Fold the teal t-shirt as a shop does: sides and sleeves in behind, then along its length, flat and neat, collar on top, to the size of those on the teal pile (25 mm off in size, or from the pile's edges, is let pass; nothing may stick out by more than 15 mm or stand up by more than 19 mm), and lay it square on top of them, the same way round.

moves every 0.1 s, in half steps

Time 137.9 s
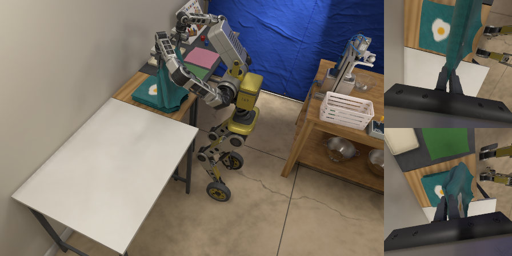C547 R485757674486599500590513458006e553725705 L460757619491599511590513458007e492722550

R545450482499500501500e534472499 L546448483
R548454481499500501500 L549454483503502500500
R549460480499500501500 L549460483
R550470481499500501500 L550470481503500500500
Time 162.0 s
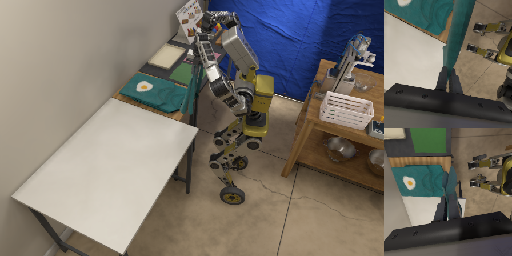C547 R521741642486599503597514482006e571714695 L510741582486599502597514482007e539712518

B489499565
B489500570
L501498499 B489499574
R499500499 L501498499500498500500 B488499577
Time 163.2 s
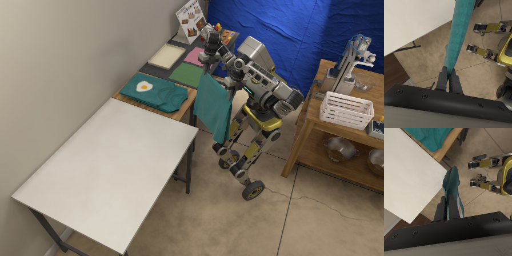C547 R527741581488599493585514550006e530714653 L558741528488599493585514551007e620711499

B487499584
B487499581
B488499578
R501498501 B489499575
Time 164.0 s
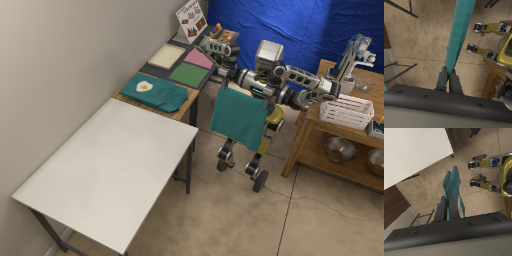C547 R551741551492599489556514582006e522714617 L601741516492599488555514582007e671712516

L497500500 B492499552
R499500501 B493499546
R499500501 B494500540
B495500534
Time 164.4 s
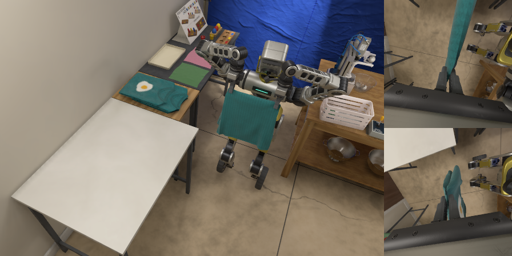C547 R560741544494599488545514588006e523714605 L614741516494599487544514589007e684711527

B496500528
R499500501 B496500521
B497500514
L499500501
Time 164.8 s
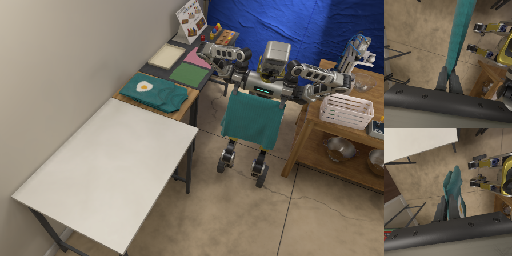C547 R564741542494599487540514591006e524714600 L620741517495599487539514591007e690711532

B502500501
R497500500 L497500500500502500500 B508500500
B515500500
B522500500
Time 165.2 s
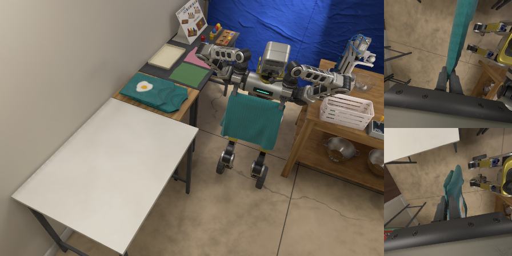C547 R562741538494599487540514591006e523715597 L618741514494599487540514591007e689711529

B528500500
B534500501
B540500501
B546500500
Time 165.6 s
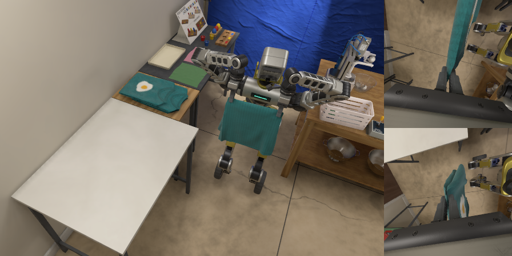C547 R556741524494599487539514591006e517715584 L612741500494599487540514591007e684711517

B551500500
B556500500
B561500501
B564500500
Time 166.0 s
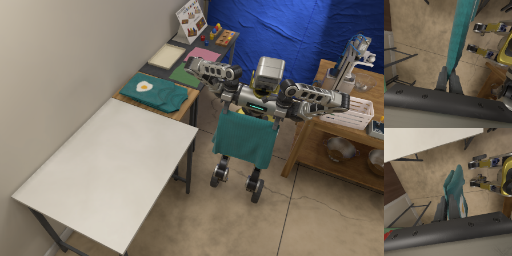C547 R546741501494599487539514591006e508715563 L603741477494599487540514591007e674711495

B567500500
B570500500
B572500501
B574500501
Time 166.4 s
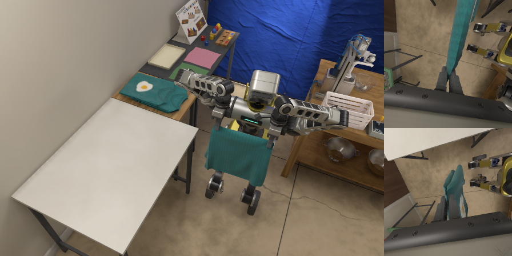C547 R534741474494599487539514591006e496715535 L591741449495599487540514591007e663711468

B574500500
B574500500
B574500500
B573500501
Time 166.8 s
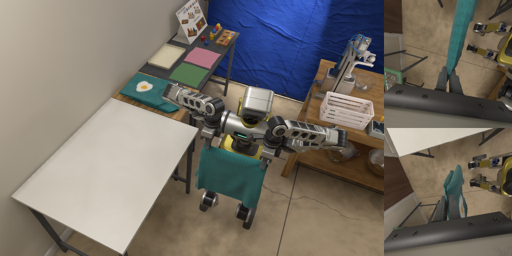C547 R522741445494599487539514591006e484715506 L578741420495599487540514591007e650711439

B571500501
B568500500
B565500500
B561500500
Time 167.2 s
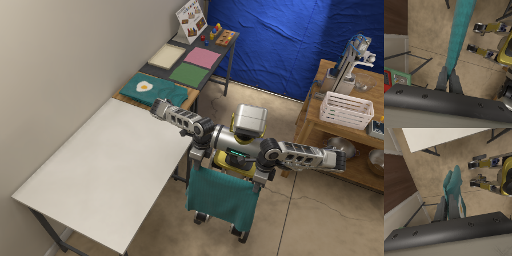C547 R510741418495599487539514591006e472715479 L567741394495599487539514591007e638711412

B557500501
B552500500
B547500500
B542500500
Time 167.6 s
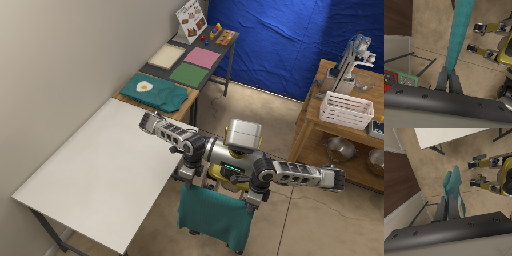C547 R502741398495599487539514591006e463715458 L558741374495599487539514591007e629711391

B536500501
B529500500
L501498501 B522500500
B516500500
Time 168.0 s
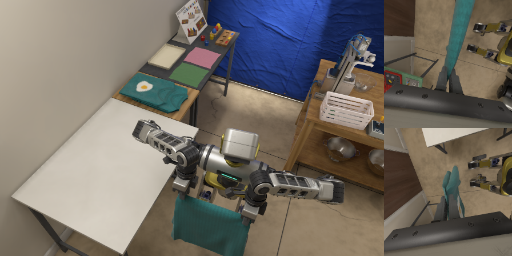C547 R497741387495599487539514591006e458715446 L554741363495599487539514591007e624711379

B510500500
hold
B501500495
B501500488
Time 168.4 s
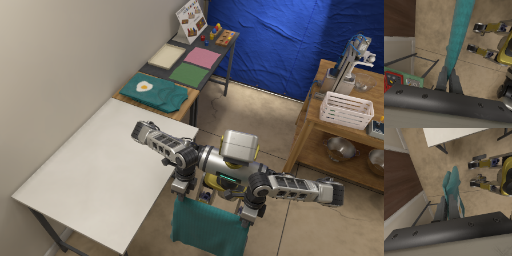C547 R496741386494599487540514591006e457715444 L552741362494599487540514590007e623711377

B503500480
B505500474
B507500467
B508500460
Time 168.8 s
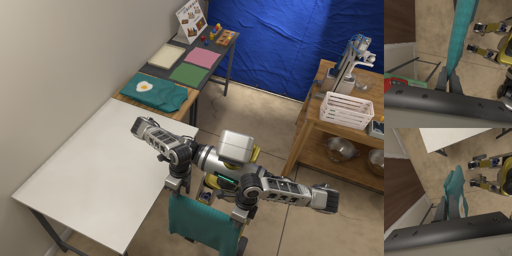C547 R490741390493599488547514587006e456715450 L544741361493599488548514587007e616711370

L497500500 B508500454
R499500501 B509500448
B510499443
B511499437
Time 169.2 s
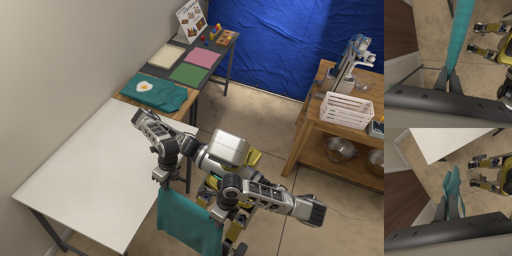C547 R479741398491599489560514578006e454715462 L527741361492599489561514578007e601711359

B512499432
B513499428
B514499425
R499500501 B514499421
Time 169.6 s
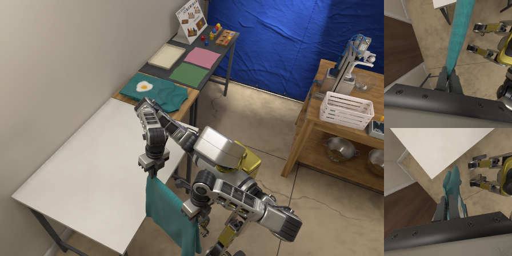C547 R466741412489599491576514564006e456715480 L505741365489599491576514563007e578711348

R499500501500502500500 B514499418
B515499416
B515499415
B515499414
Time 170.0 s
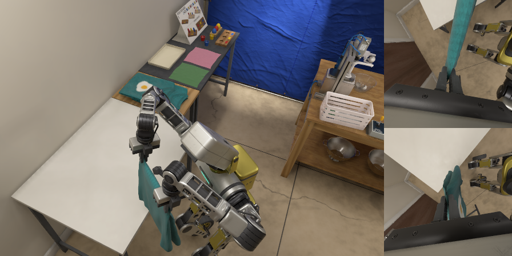C547 R455741431488599494590514542006e462715499 L481741376488599494589514542007e548711341

B515499414
B515499414
B515499415
B515499417
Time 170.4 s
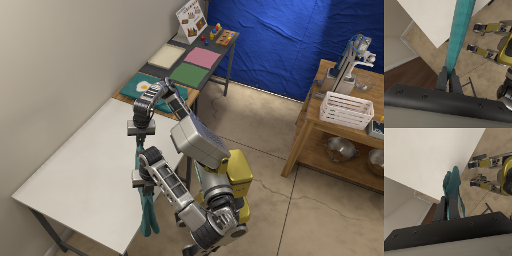C547 R449741453486599497597514518006e473715517 L461741393486599497597514518007e516711342

B515499419
B514499421
B513499424
B513499428
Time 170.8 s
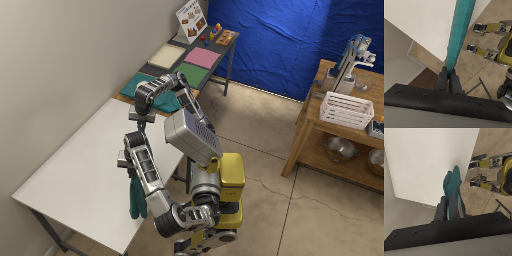C547 R449741473486599501599514495006e487715530 L446741412486599500599514496007e488711350

B512499433
B511499438
B510499443
R501498499 B509500448
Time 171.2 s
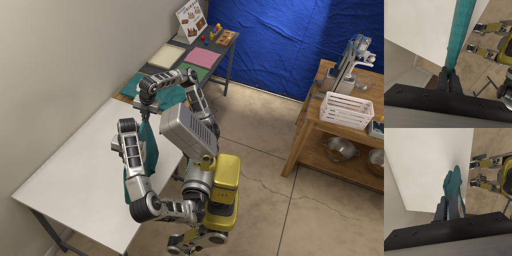C547 R452741489486599503596514477006e500715538 L438741429486599503597514478007e468711361

B508500454
B507500460
B506500467
R500500500 B505500474
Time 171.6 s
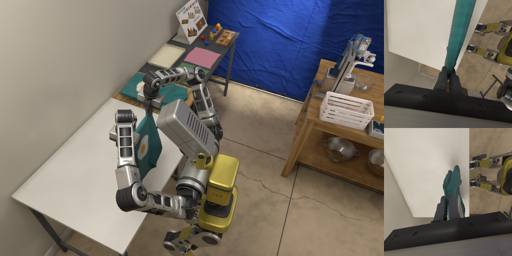C547 R455741498487599505593514467006e509715541 L435741440487599504593514467007e456711370

B503500481
L500500497 B502500488
R499500499500498500500
hold
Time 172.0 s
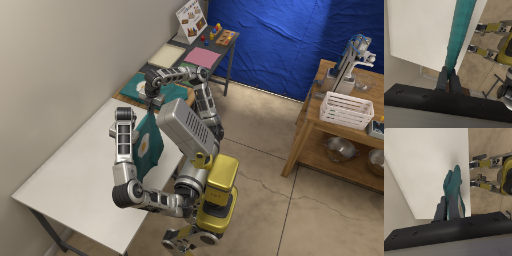C547 R456741500487599505593514465006e512715542 L434741443487599505592514464007e452712373

R499500499500500500500
hold
hold
hold
hold
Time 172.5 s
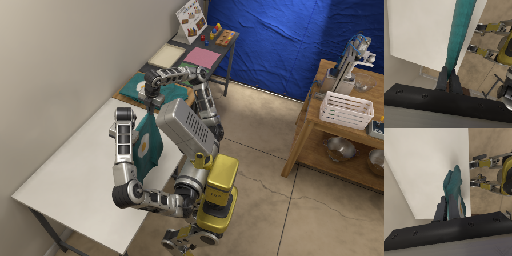C547 R456741500487599505592514465006e512715542 L434741443487599505592514464007e452712373

hold
hold
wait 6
R507502504 L506502505
R514504508 L513504509
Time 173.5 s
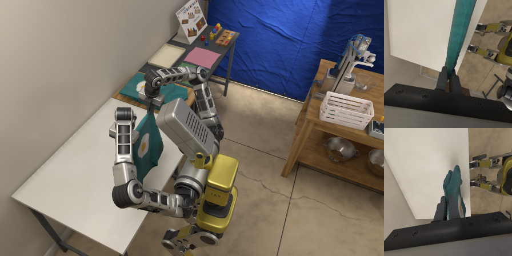C547 R456741500487599505592514465006e513715543 L434741443487599505592514465007e452711373

R519504512500502500500 L516504512500502500500
R519504512 L516502512
R519504512 L515504514500502500500
R519504512500502500500 L516506515
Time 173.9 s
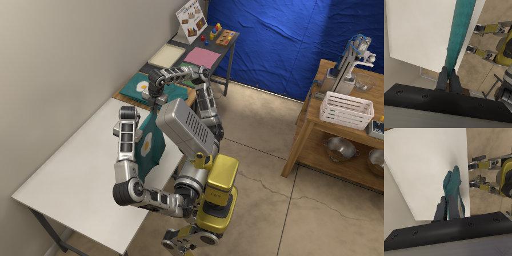C547 R460742503487599505592514464006e516716546 L438742446487599505592514464007e453711375

R520506513 L516506515500502500500
R520508513500502500500 L516508515
R520508513 L516508515501502499500
R519508512500502500500 L516508515
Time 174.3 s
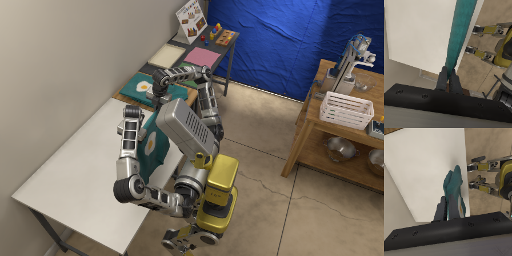C547 R465744506487599505592514463006e519718549 L441744449487599505592514463007e453710377

R517508514 L515510514500502500500
R517510514500502500500 L513510515500504500500
R516512515 L513510515
R516512515501502499500 L512512517500502500500
